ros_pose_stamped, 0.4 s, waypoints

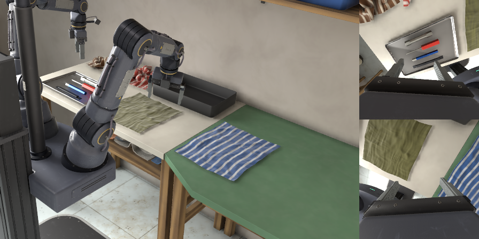R 423 -196 163, 11 18 -98, 50 -86 -11, 110. L 467 365 176, 0 0 -100, -46 -89 0, 81. Base. Camera -753 -1172 919, 70 53 -49, 63 -77 7
right_pose: {position: {x: 0.4232, y: -0.1957, z: 0.1633}, orientation: {x: -0.962, y: -0.252, z: -0.075, w: 0.075}}
right_gripper: {position: 0.1100}
left_pose: {position: {x: 0.4672, y: 0.3654, z: 0.1757}, orientation: {x: 0.972, y: -0.236, z: 0.001, w: 0.001}}
left_gripper: {position: 0.0810}
base: {forward: 0.0000, left: 0.0000, turn_left: 0.000}

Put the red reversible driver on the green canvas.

right_pose: {position: {x: 0.4299, y: -0.2050, z: 0.1519}, orientation: {x: -0.915, y: -0.373, z: -0.110, w: 0.110}}
left_pose: {position: {x: 0.4684, y: 0.3541, z: 0.1476}, orientation: {x: 0.930, y: -0.369, z: 0.000, w: 0.001}}
left_gripper: {position: 0.0690}
base: {forward: 0.0000, left: -0.0003, turn_left: 0.000}
